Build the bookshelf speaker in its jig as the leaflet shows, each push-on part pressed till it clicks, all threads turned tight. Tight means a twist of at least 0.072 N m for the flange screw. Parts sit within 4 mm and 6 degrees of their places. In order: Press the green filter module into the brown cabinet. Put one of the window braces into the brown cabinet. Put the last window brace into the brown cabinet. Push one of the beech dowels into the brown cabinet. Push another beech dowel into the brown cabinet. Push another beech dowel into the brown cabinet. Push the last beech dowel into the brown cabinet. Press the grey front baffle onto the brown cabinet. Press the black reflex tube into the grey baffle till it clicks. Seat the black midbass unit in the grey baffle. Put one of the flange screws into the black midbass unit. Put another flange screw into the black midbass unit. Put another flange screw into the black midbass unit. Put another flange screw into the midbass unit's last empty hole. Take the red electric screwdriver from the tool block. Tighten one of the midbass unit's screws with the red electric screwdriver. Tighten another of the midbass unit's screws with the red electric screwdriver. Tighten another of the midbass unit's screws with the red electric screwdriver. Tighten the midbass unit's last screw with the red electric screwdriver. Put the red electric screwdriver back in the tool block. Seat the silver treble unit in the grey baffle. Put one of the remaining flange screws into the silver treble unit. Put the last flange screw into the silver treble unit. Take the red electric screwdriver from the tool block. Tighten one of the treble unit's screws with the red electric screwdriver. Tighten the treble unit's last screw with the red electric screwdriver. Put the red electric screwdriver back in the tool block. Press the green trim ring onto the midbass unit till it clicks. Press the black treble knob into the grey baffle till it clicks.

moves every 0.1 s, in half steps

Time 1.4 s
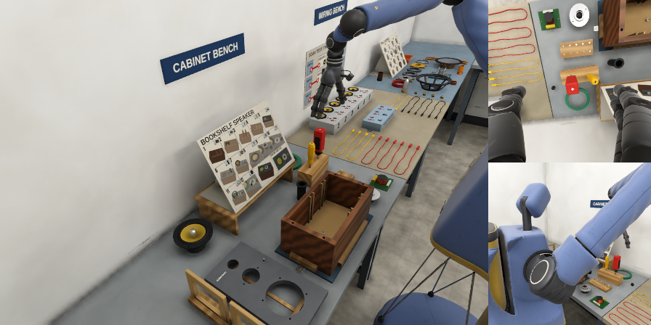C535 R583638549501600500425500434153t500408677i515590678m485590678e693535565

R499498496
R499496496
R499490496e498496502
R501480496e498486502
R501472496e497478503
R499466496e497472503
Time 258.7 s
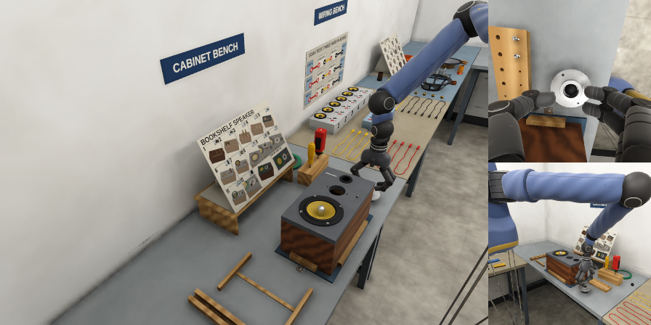C535 R619706497500600500581500442044t500466658i515532660m485532660e698558539

R502528490e494522499
R503534492e500530498
R503528496e509530497
R503514496
hold
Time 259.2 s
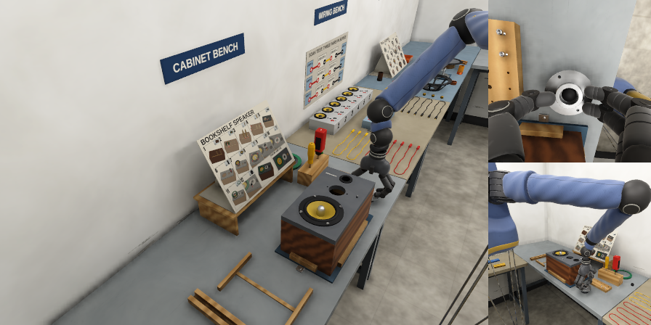C535 R619713496500600500581500442044t500466658i515532660m485532660e697563539

hold
Rt500505500i500496500m500496500
Rt500506500i500495500m500495500
R500498498t500501500i500495500m500495500
Ri500499500m500495500
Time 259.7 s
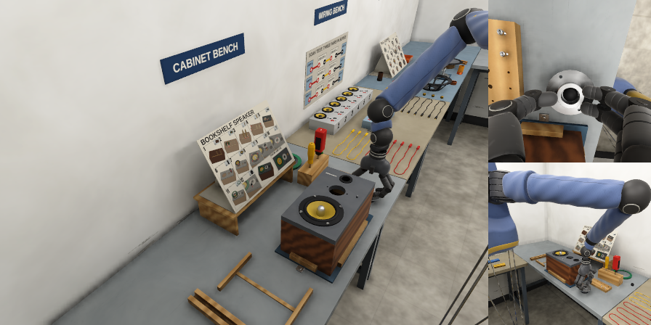C535 R619713496500600500581500442038t500469659i515529660m485529661e697563539

Rt500504498i500496498m500496498
Rt500511496i500492497m500493497
Rt500512495i500492497m500492496
Rm500493497
Rt500512495i500491496m500491496
Ri500490496
Rt500513495
R500496498m500490495
R500484498
R501466496t500514494i500489496
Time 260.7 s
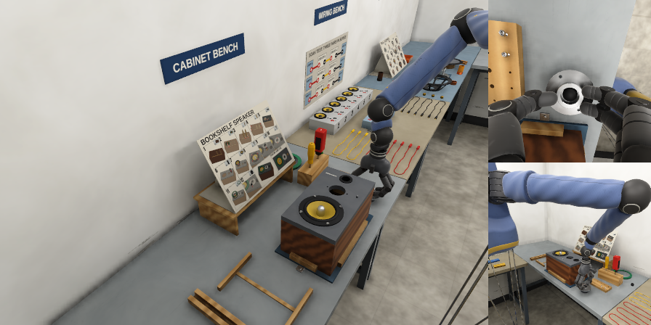C535 R619711496500600500581501442037t500469660i515528660m485528660e698563539

R499444496t500515493m500489495
R497426495500498500500t500516492i500487495m500488495
R489408494500494498500
R483398493500490498500
R467394490500486500500e500468500
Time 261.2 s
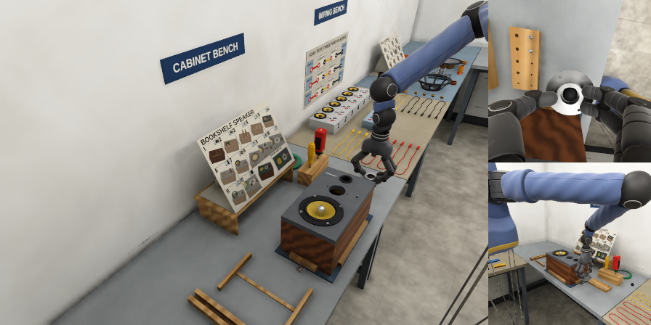C535 R617690496499600500584501446037t500469660i515528660m485528661e704558538

R457398489500480498500
R444402484500474498500
R437412479500470498500
R432420472500466500500
R429430465500464500500
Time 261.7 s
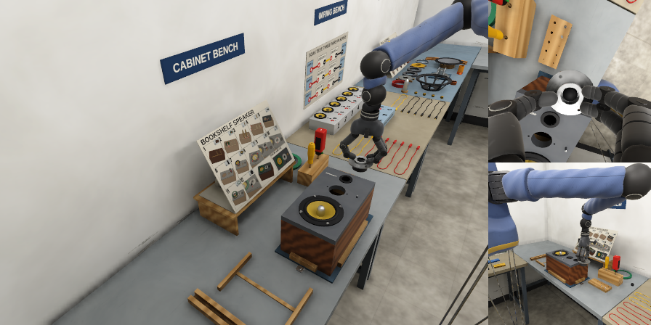C535 R601667491499600500595501470037t500469660i515528660m485528661e693550539

R432444458500464498500e418468506
R433452454500462498500e414468504
R438458447500462500500e417466498
R443464442500464500500e414452493
R450470439500464500500e417456490
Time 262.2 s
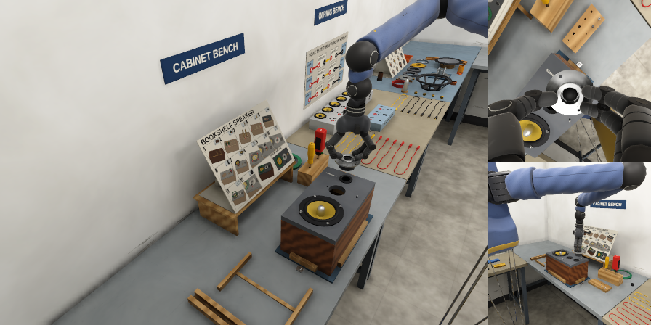C535 R584657478500600500600500504037t500469660i515528660m485528661e668540539

R452474435500464502500e421470486
R461488432500464500500
R467500433500466500500
R473522443500472502500
R483540457500480502500
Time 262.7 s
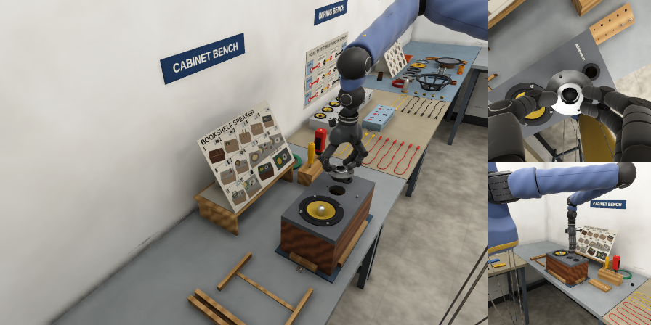C535 R574659462500600500594500533037t500469660i515528660m485528661e646536535

R492550474500488500500e470526497
R500548490
R501526496
R503506496
R501494496500500502500
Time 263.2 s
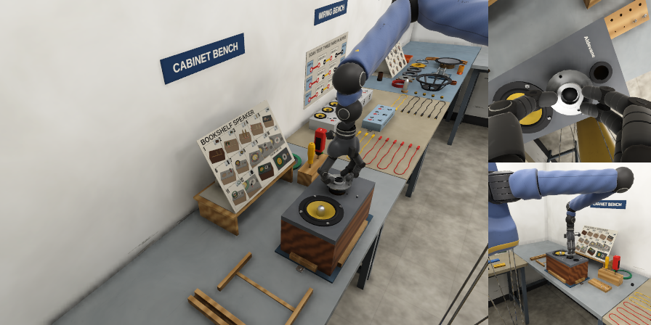C535 R574667460500600500593500537037t500469660i515528660m485528661e639541534

hold
hold
R499498496
R497502495500498500500
hold
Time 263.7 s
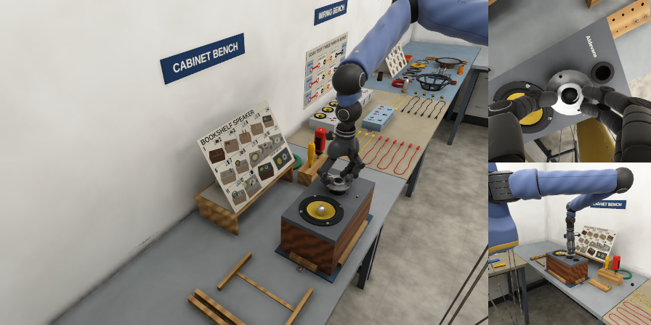C535 R573668460500600500593500538037t500469660i515528660m485528661e639541534

hold
hold
R501504496
R501514496
R503526496
R503530496
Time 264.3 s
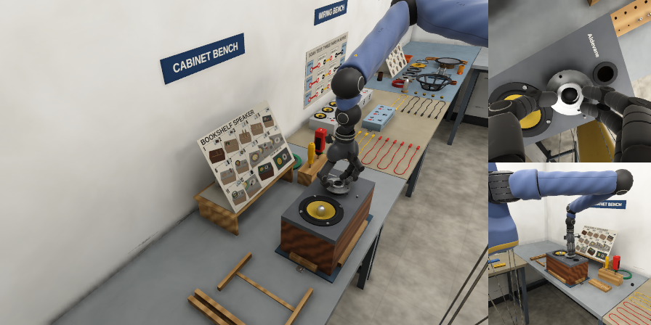C535 R573672460500600500593500538037t500469660i515528660m485528661e638544534

R502520498
R500504498
hold
hold
R501500496
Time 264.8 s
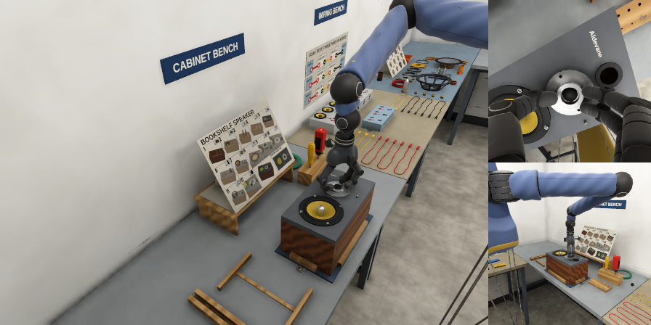C535 R573675460500600500593501538037t500469660i515528660m485528661e638546534

R501504496
R501502496
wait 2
R501502496t500508496i500493498m500494498
Rt500501500i500499500m500499500
Rt500498500i500501500m500502500
Rt500497500i500503500m500503500
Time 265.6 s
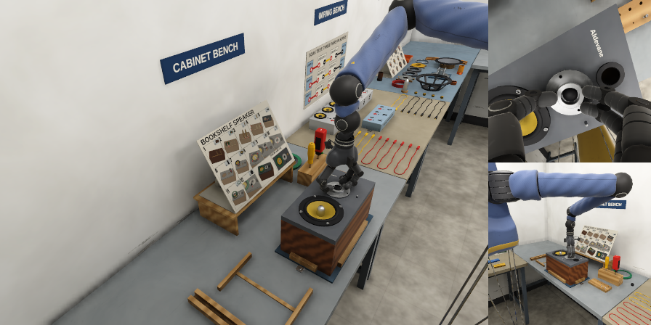C535 R573676460500600500593500538038t500469659i515529661m485529661e638547534

hold
hold
hold
hold
R502472498t500501499i500500499m500500499e512484502
R504450503t500507499i500495499m500495499e520466503
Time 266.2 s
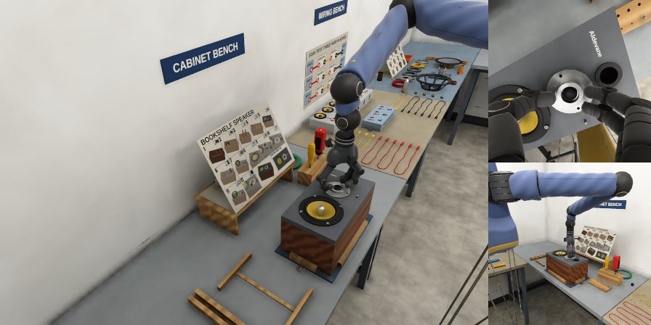C535 R573673460499600500593501538042t500467659i515531660m485531660e638546534

R511446518500504500500t500514500i500487500m500487500e541468509
R522458538500506500500i500488500m500488500e566484515
R536480565500510500500t500498500i500500499m500500499e592498520
R544500585500514500500t500501498i500498498m500498498
R549516594500516498500t500498500i500496500m500497500
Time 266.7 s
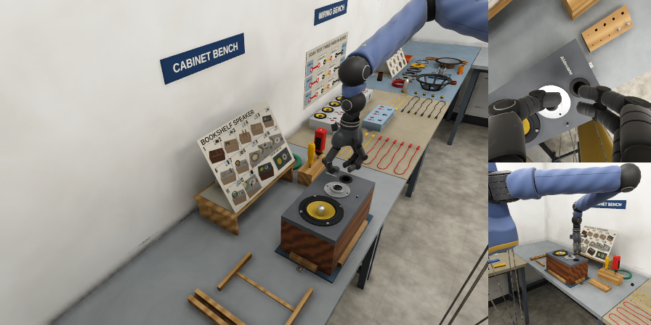C535 R580667473499600499595501531025t500476658i515523659m485522659e657542538

R549526594500516498500t500503501i500496501
R547530591502514500500t500504501i500497501m500497501
R548532589502514500500t500507497i500496498m500496498e597518504
R546534587502514500500t500502500i500499500m500499500
R544540587502514500500t500502499i500497499m500497499
